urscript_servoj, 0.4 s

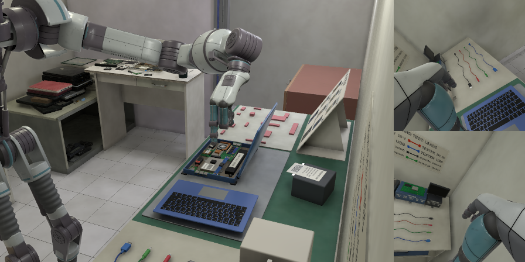R joints 84 83 -34 111 -104 96 -144, 560 -538 567, 0 0 -100, 97 -25 0, 85, tips 21 -14 152, 22 130 153, 8 54 93. L joints 79 40 -51 79 94 -82 -47, 778 203 293, 0 0 -100, -20 98 0, 85, tips 21 13 152, 22 -130 153, 9 -55 93. Torso joints 539. Base. Camera 1293 -682 754, -51 75 -41, 83 56 -1
servoj([1.4619, 1.4406, -0.5906, 1.9395, -1.8069, 1.6746, -2.5131]) # right
rq_move(72) # right
set_thumb([0.021, -0.014, 0.152]) # right
set_index([0.022, 0.130, 0.153]) # right
set_middle([0.008, 0.054, 0.093]) # right
servoj([1.3821, 0.7019, -0.8849, 1.3839, 1.6393, -1.4389, -0.8195]) # left
rq_move(73) # left
set_thumb([0.021, 0.013, 0.152]) # left
set_index([0.022, -0.130, 0.153]) # left
set_middle([0.009, -0.055, 0.093]) # left
set_torso([0.539])
set_base([0.000, 0.000, 0.0000])

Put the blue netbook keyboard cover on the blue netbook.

servoj([1.4640, 1.4376, -0.5905, 1.9403, -1.8092, 1.6787, -2.5121]) # right
rq_move(73) # right
set_index([0.022, 0.129, 0.153]) # right
set_middle([0.009, 0.054, 0.094]) # right
servoj([1.3812, 0.7028, -0.8835, 1.3834, 1.6408, -1.4381, -0.8213]) # left
rq_move(72) # left
set_base([0.000, -0.006, -0.0101])
